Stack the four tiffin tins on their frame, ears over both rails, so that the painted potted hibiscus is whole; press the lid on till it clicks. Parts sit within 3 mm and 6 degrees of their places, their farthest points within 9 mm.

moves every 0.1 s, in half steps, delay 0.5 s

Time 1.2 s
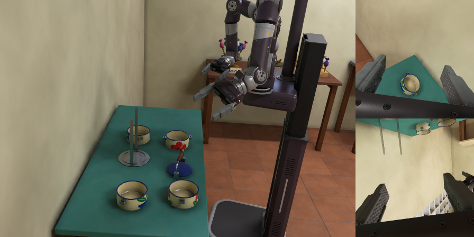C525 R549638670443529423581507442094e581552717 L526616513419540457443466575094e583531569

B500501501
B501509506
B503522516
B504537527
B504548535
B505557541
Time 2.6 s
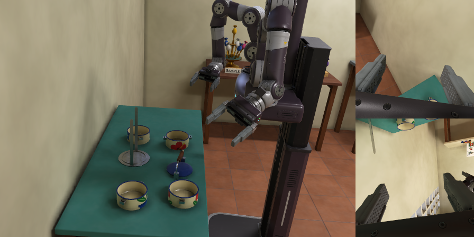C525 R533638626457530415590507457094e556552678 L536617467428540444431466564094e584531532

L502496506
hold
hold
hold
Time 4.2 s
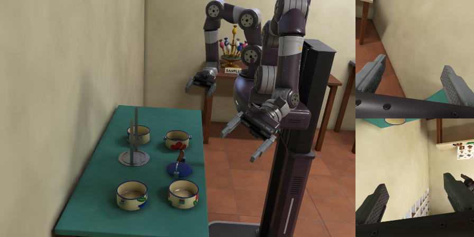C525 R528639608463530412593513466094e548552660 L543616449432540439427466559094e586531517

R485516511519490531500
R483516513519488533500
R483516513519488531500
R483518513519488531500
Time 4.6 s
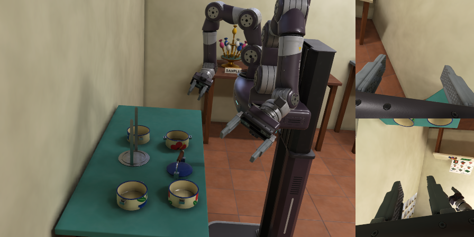C525 R525642610463533413590537476042e548554661 L543616449432540439427466559094e586531517

R485518511519486531500
R485516511519486529500
R483516513519488529500
R483516513517488531500
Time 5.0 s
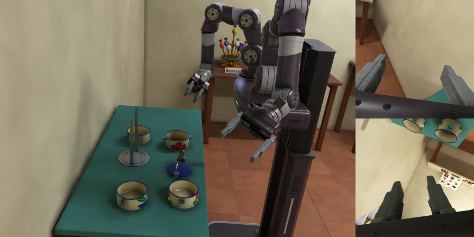C525 R521646613463536414580559490042e547556661 L543616449432540439427466559094e586531517

R485516513517486531500
R483516513519486529500
R483518513519486529500
R485518513519486529500
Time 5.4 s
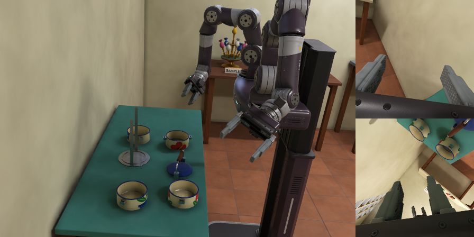C525 R517651616464539416562578509042e546559661 L543616449432540439427466559094e586531517

R483516513519484529500
R483516515519484529500
R483516515519484531500
R483516515519484529500
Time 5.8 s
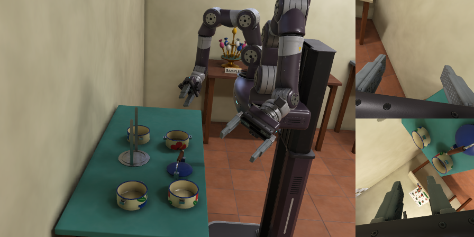C525 R514654618463542417544587524042e546561661 L543616449432540439427466559094e586531517

R483518513519484529500
R483518513517484529500
R481518515517484529500
R481518517519484527500
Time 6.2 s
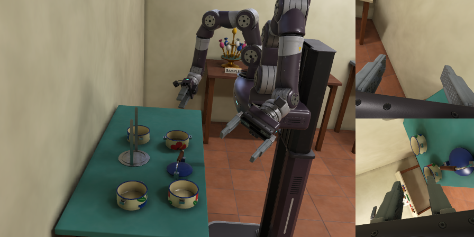C525 R510658621464545418521589540042e545564662 L543616449432540439427466559094e586531517

R481518517519484527500
R481518515519482527500
R479520517519482527500
R479520519519482527500
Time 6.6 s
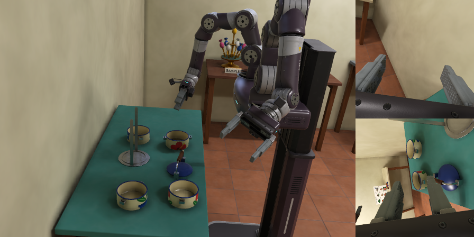C525 R506662624464547420495585552042e544567662 L543616449432540439427466559094e586531517

R479522519519482527500
R477522519521482527500
R475524521521482527500
R473524523521482525500
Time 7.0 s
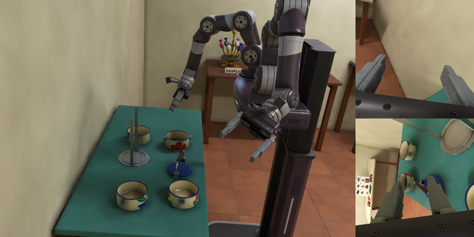C525 R501667627465551422468572562042e542572663 L543616449432540439427466559094e586531517

R471526525521480525500
R471528525521480525500
R469532527521480523500
R467534528523480521500
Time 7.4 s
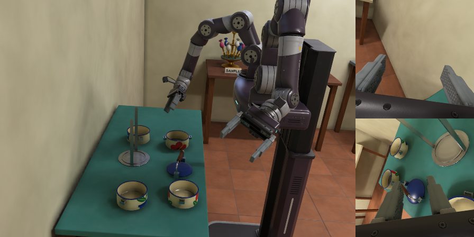C525 R497671631465555424449557565042e541575664 L543616449432540439427466559094e586531517

R463538530523480521500
R459544530523478521500
R452554532525480519500
R448562532523482517500
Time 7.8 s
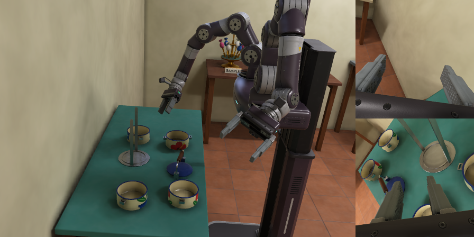C525 R491677636466559427430536562042e539580665 L543616449432540439427466559094e586531517

R457558524518488511500
R467548515512494505500
R482526507
hold
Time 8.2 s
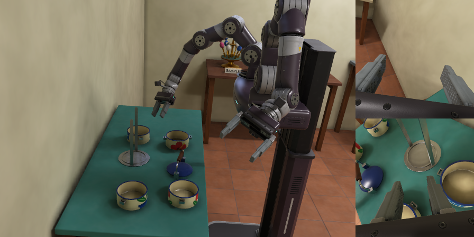C525 R483686642468566432417514553042e535589666 L543616449432540439427466559094e586531517

hold
hold
hold
hold
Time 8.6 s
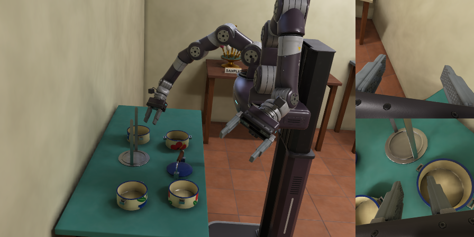C525 R473699647469572437411501545042e531602666 L543616449432540439427466559094e586531517

hold
hold
hold
R498518492
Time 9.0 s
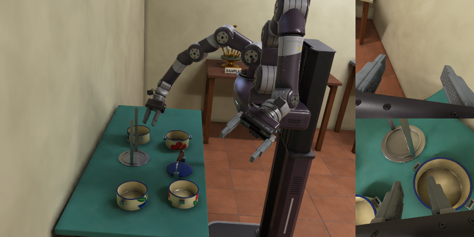C525 R473700647469572438411500545042e530603666 L543616449432540439427466559094e586531517

R495538484
R493550480
R493550480
R495548482
R495540486
R496532490
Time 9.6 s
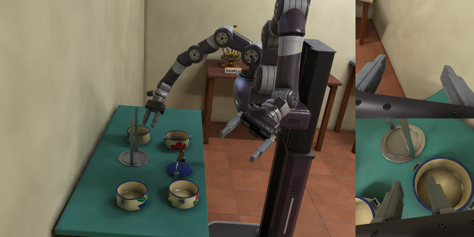C525 R472704646469572438411500545042e530608665 L543616449432540439427466559094e586531517

R498522492
R500510496
R500502500
hold
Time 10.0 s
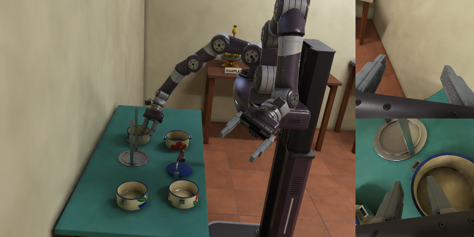C525 R470713642469572438411501545042e529616663 L543616449432540439427466559094e586531517

R502498500500502500460
R502498500500502500460
R502500500500500500478
hold
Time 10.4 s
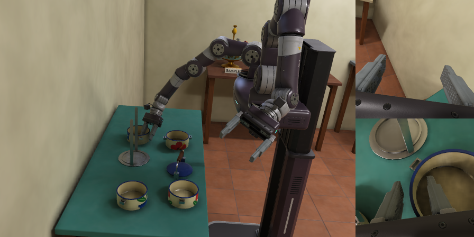C525 R470717641469572438411500545042e529622661 L543616449432540439427466559094e586531517

hold
hold
R502478500
R502454500
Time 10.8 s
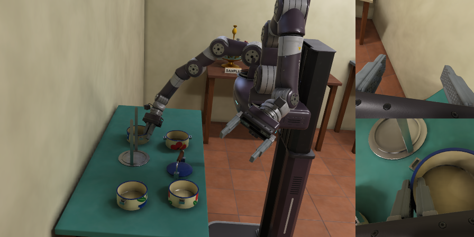C525 R470717641468572438411500546012e529622661 L543616449432540439427466559094e586531517

R500426502
R504408500
R504392500500500500500
R504388500
R502388502500502500500
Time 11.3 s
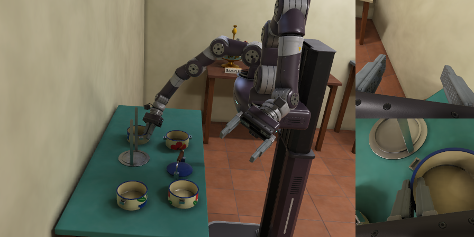C525 R470716641469572438411501546011e529620661 L543616449432540439427466559094e586531517

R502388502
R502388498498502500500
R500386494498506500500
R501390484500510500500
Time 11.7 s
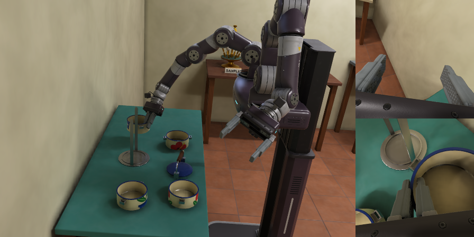C525 R470698641468572439412500547011e529602662 L543616449432540439427466559094e586531517

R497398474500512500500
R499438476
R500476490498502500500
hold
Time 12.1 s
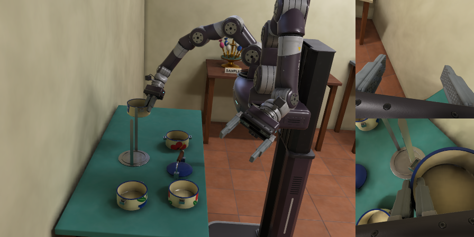C525 R470675641467572440413500549008e532581660 L543616449432540439427466559094e586531517

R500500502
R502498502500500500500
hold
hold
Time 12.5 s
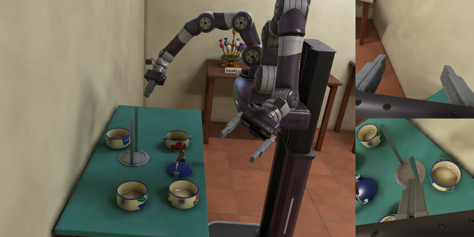C525 R469656637462573443416500555000e538565655 L543616449432540439427466559094e586531517

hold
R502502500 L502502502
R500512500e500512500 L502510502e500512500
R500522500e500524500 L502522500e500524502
